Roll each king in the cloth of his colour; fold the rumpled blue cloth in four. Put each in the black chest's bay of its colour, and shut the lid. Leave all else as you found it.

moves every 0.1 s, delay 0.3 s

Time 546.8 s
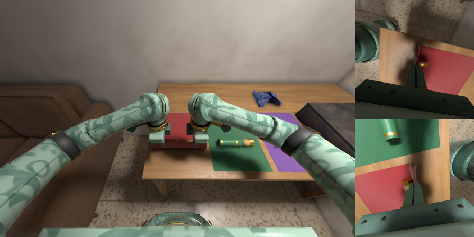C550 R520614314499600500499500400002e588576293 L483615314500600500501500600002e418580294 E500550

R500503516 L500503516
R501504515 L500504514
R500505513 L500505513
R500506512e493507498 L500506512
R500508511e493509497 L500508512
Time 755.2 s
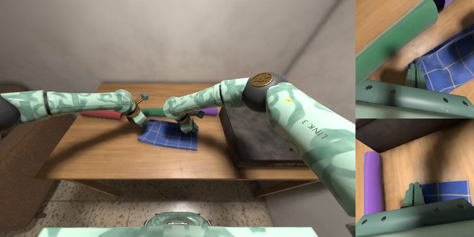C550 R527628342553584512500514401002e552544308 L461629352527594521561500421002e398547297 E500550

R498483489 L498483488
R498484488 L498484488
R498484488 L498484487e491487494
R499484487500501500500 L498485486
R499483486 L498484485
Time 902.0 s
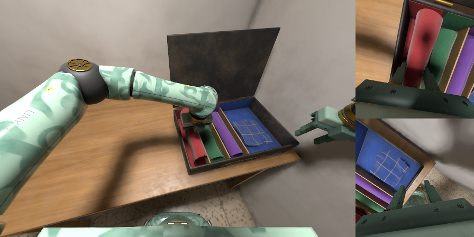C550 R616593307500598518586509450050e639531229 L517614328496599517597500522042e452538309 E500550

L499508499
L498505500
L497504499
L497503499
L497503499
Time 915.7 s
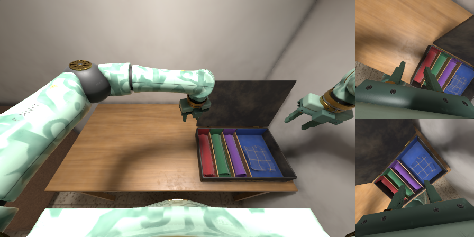C550 R616593323500599517586509450050e639543244 L516605340496598517597500523049e450539313 E500550

R489476521499516502500 L474501491
R489479521499516502497 L475501490
R489481521499516502500 L475502490
R488484522499517502497 L474502490
R488487523499517502500 L473502490
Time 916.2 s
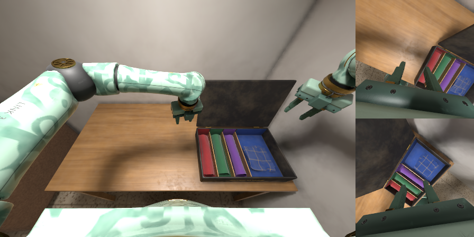C550 R613584330500599516573511433044e636550255 L507606336496598517597500523049e440539313 E500550

R487490524499516502497 L472502489
R486491526499515502500 L470502488
R485492527499515502497 L469503488
R484493529499515501500 L468504487
R484495529500515501497 L468504487
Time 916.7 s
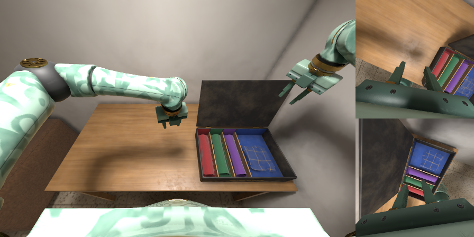C550 R606576344500599513547511412035e627549275 L491607331496598517597500523049e422538311 E500550

R485495528500515501500 L468503487
R486496526500515502500 L472503488
R488498524500514502500 L475503489
R490500523500511501500 L478503491
R491502522500506500500 L480503492
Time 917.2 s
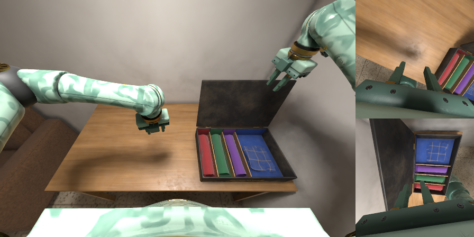C550 R599573358500599511523511403029e618546287 L476609325496598517597500523049e409538307 E500550

R493503521500504500500 L482503493
R494504519500503500500 L483503493
R496505518500503500500 L485503493
R497507518500503501500 L486503494
R498509516500503501500 L488502495
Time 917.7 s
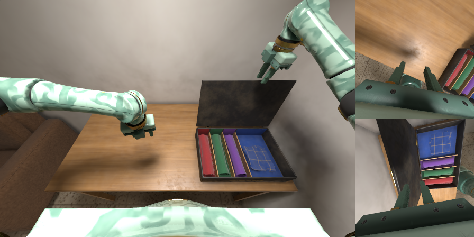C550 R594573370500600510506510401029e606544298 L465611320496598517597500523049e398539301 E500550

R499509514500503500500 L490502495
R500505509
R500502503 L498500499
hold
hold
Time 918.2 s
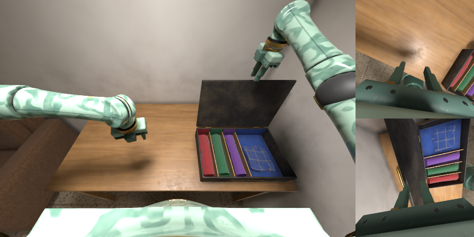C550 R592576379500600508500508400029e594541305 L458612317496598517597500523049e391541296 E500550

hold
hold
R501499499 B500500501
R504499496500501500500 B501500503
R507499493500502500500 B502499506
R509500491500502500500 B502499509
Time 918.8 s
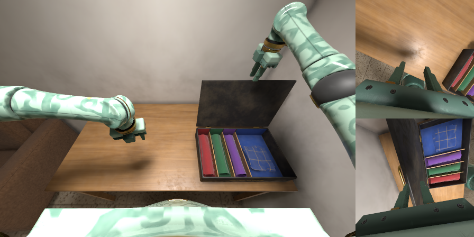C550 R592577380500600509499509400029e593541305 L457612317496598517597500523049e391541296 E500550

R512500489500502500500 B503499513
R514500485500503500500 L500500499 B504498516
R516499483500504500500 B505498518
R518500481500504500500 B505498519
R519499479500504501500 B505498521
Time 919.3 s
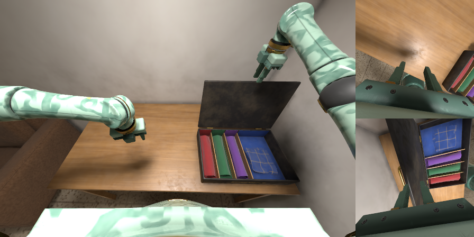C550 R596577377501600509497509400029e599543302 L457612317496598517597500523049e391541296 E500550

R520499478499504500500 B505497523
R520499477499505500500 B506497523
R519500477500505500500 B506498523
R519500478500504500500 B506498522
R517499478500504500500 B505498521
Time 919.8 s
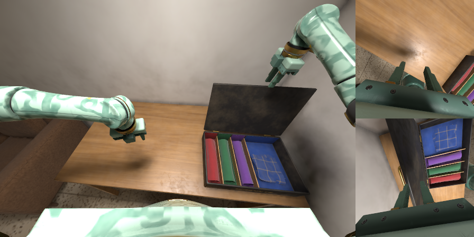C550 R606577366501600509489509401029e612546293 L457612317496598517597500523049e391541296 E500550

R515499479500504501500 B505498520
R514500481499504501500 B504498518
R512499484499503500500 B504498516
R510499486500502500500 B503498513
R507499488500502500500 B503499510
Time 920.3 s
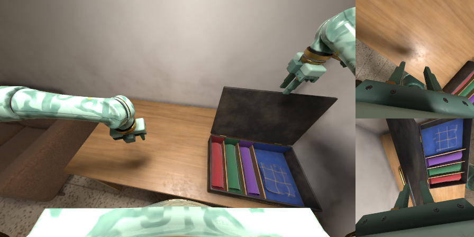C550 R616577354502600509480509402029e624546281 L457612317496598517597500523049e391541296 E500550

R504500492 B502499507
R502500496
hold
R501499499
hold
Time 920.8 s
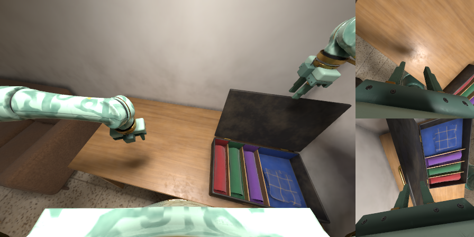C550 R620577348502600509477509403029e627546275 L457612317496598517597500523049e391541296 E500550

hold
hold
R502500509498500500497
R504500518496500501500
R504500521496501501497
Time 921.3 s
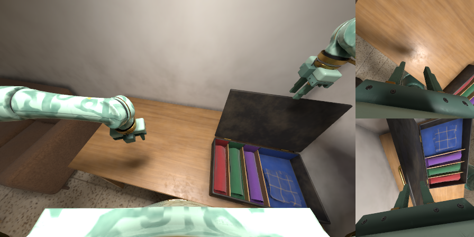C550 R620577348502600508477509403029e627546275 L457612317496598517597500523049e391541296 E500550

R503500518496501501500
R503501515496500501500
R503502513497500500500
R503504512497500500500
R502506509497500500500
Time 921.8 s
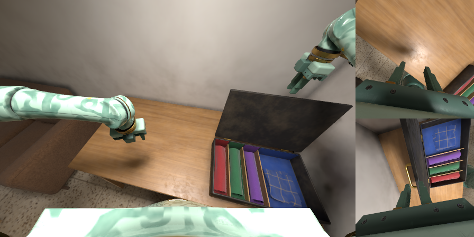C550 R622577357499600501476500403022e618544287 L457612317496598517597500523049e391541296 E500550

R501504505498500500500
hold
hold
hold
R501505503498500500500
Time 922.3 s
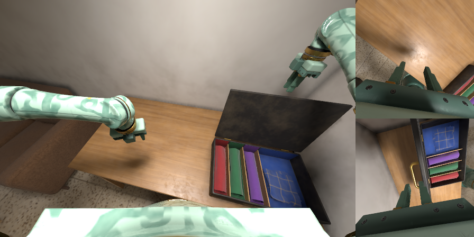C550 R623579361499600496476496403022e612542294 L457613317496598517597500523049e391541296 E500550

R501510505496500501500
R500511505496500501500
R500511503496500501500
R500512501
R500513499
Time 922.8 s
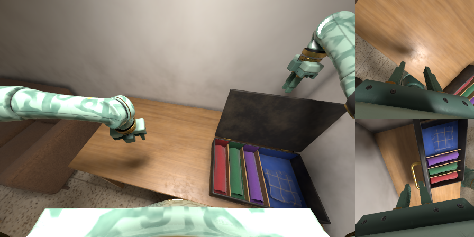C550 R624582363498600492476492403022e606541298 L457613317496598517597500523049e391541296 E500550

R500514498
R500513498500500500500
R500513498
R499513498
R499508498
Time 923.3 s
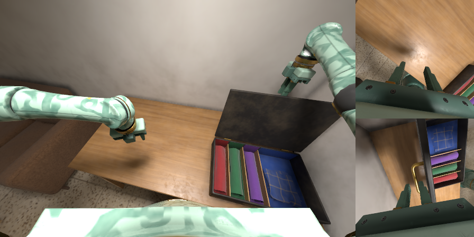C550 R623589363497599490476490403022e604543300 L457612317496598517597500523049e391541296 E500550

hold
hold
hold
R500504499
R500508498
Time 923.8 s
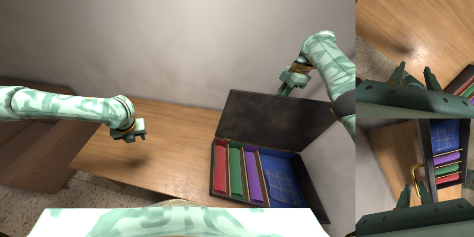C550 R623593362497599490476490403022e605546298 L457612317496598517597500523049e391541296 E500550

R500509497
R499508497
R499508498
R499508498
R499508498
R500508498
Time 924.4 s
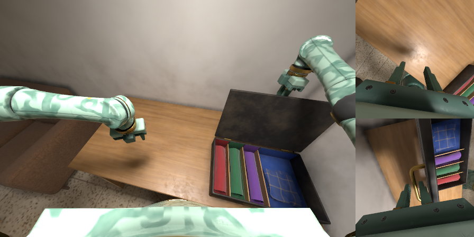C550 R623597361497599490476490403022e607549297 L457612317496598517597500523049e391541296 E500550

R500505499
hold
hold
hold
R500499499500500500494
